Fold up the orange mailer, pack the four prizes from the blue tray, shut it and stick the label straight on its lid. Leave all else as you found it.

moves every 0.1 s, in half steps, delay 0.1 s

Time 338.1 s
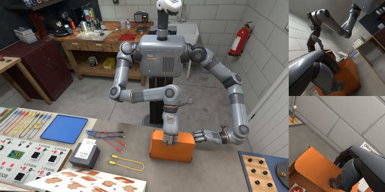C545 R523655335500600497487497401034t517522623i526573624m506574624r485576621e452643401 L562692350430571502571571497032t517478623i526429625m506429624r485429621e630647426

R504514535475500503500t500503500r501493500
R507518546463500503500t500501500i500498500r500498500
R507522546462500505500t500500501i500499500
R506526544462500505500e471516520 Lm500510498
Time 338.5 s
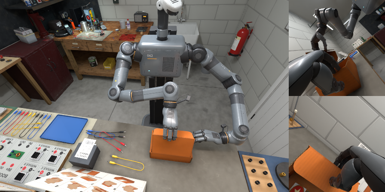C545 R524657342498598479487479403031t517524623i526571624m506571624r485570621e448647404 L562692350430571502571571497032t517478623i526429625m506429624r485429621e630647426

R506530544462500505500 L502512501
R507532542462500505500m500499500
R507536539462500505500
R506538536462500505500
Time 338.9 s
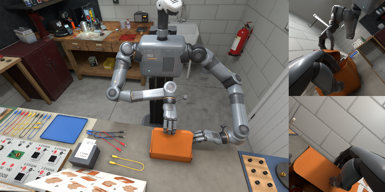C545 R525662350494588453488452413031t517524624i526571624m506571624r485570621e444650408 L562692350429571502571571497032t517478623i526429625m506429625r485429621e630647426

R505542534462500505500e494510510 Lm500510497
R505544531462500505500
R504544528462500505500
R503546525462498505500t500499500
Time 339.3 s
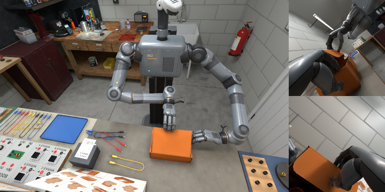C545 R526670357490571430490429430031t517524624i526571624m506571624r485570621e443653411 L562692350429571502571571497032t517478623i526429625m506429625r485429621e630647426

R504548521462498505500e511532528
R504550516462500505500e517544538
R503548514465500504500t499496500i500504501m500505500r500505500e518540536 Lm500511497
R502532508477498503500e511522521
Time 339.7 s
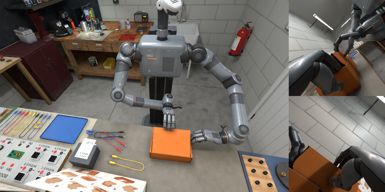C545 R526679361488548413493412452031t517523624i526571624m506571624r485570621e446660416 L562692350429571502571571497032t517478623i526429625m506429624r485429621e630647426

Rm500504500
Rr500502500
R500500496500500500500
Rt500499500
